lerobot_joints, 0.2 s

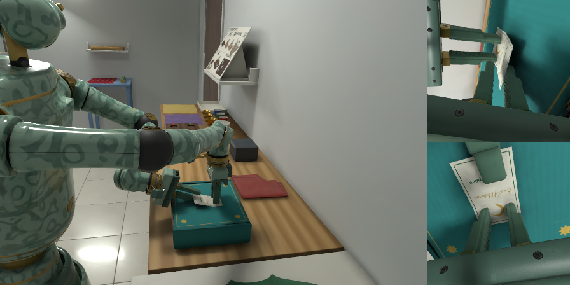R joints 95 -1 -100 53 120 -95 -97, 583 7 77, 0 -1 -100, 0 100 -1, 22. L joints 74 14 -106 109 32 -122 56, 519 15 85, 93 1 -36, -36 1 -93, 14. Torso joints 259. Base. Camera 425 -746 572, 18 91 -37, 98 -17 4
{"right_j1.pos": 95.4, "right_j2.pos": -1.4, "right_j3.pos": -100.2, "right_j4.pos": 53.2, "right_j5.pos": 119.9, "right_j6.pos": -94.7, "right_j7.pos": -96.5, "right_grip.pos": 20, "left_j1.pos": 74.1, "left_j2.pos": 14.1, "left_j3.pos": -106.3, "left_j4.pos": 109.4, "left_j5.pos": 32.1, "left_j6.pos": -121.5, "left_j7.pos": 56.1, "left_grip.pos": 13, "t1.pos": 259.3, "forward.pos": 0.0, "left.pos": 0.0, "turn_left.pos": 0.0}

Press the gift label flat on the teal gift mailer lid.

{"right_j1.pos": 95.1, "right_j2.pos": -1.7, "right_j3.pos": -100.3, "right_j4.pos": 52.6, "right_j5.pos": 119.8, "right_j6.pos": -94.7, "right_j7.pos": -96.8, "right_grip.pos": 21, "left_j1.pos": 74.1, "left_j2.pos": 14.2, "left_j3.pos": -106.2, "left_j4.pos": 109.5, "left_j5.pos": 32.2, "left_j6.pos": -121.7, "left_j7.pos": 56.0, "left_grip.pos": 14, "t1.pos": 259.1, "forward.pos": 0.2, "left.pos": -0.1, "turn_left.pos": 0.0}
